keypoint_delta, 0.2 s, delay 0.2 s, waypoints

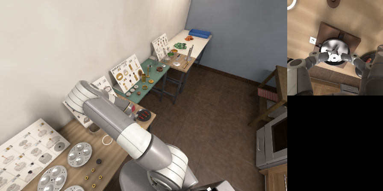R -120 924 484, 0 100 0, 25 0 97, 31, tips 0 -28 158, 30 120 161, 0 26 160, -30 120 161. Base. Camera 975, 0 74 67, 100 0 0

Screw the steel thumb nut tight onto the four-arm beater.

R498500500530501506470501494t500501500i500504496m500500500r500505496 B500500500
